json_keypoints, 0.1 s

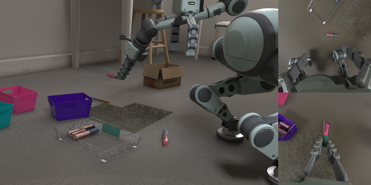R 498 -496 148, 31 -46 -83, -79 -61 5, 16. L 400 -79 296, 0 0 -100, 0 -100 0, 116. Camera 693 707 391, -21 -94 -25, -98 21 5
{"right": {"points": [461.0, -440.0, 247.2, 512.5, -484.5, 146.7, 484.0, -506.7, 148.5]}, "left": {"points": [400.1, -78.8, 415.5, 400.1, -146.7, 295.5, 400.0, -10.7, 295.5]}}

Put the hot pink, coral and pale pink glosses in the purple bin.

{"right": {"points": [475.2, -433.6, 255.8, 526.7, -474.4, 154.2, 506.1, -496.1, 157.0]}}
